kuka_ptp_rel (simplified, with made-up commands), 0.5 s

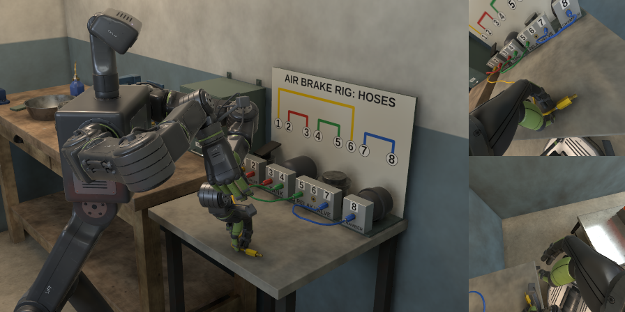R joints 113 53 -90 136 -94 100 -6, 393 -178 290, 39 45 -80, 18 -89 -41, 16, tips 15 31 125, 23 62 125, 6 62 126, -10 40 66, -22 39 59. L joints 85 -2 -117 101 -107 101 -10, 363 20 22, 0 0 -100, -45 -89 0, 16, tips 15 -31 125, 24 -62 126, 6 -62 125, -10 -40 66, -21 -39 60. Torso joints 462. Base. Camera 478 -1346 816, -9 93 -36, 100 9 -1

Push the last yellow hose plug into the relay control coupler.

R: PTP_REL {A1 -0.05, A2 -0.02, A3 -0.04, A4 -0.02, A5 -0.07, A6 -0.03, A7 0.00}
R: GRIP(16.4)
L: PTP_REL {A1 -2.14, A2 0.56, A3 0.83, A4 -0.62, A5 -2.07, A6 1.15, A7 -0.57}
L: GRIP(14.0)
L: SET_thumb({thumb_x -0.1, thumb_y -3.2, thumb_z 0.0})
L: SET_index({index_x 0.2, index_y 4.3, index_z 0.3})
L: SET_middle({middle_x 0.0, middle_y 2.8, middle_z 0.2})
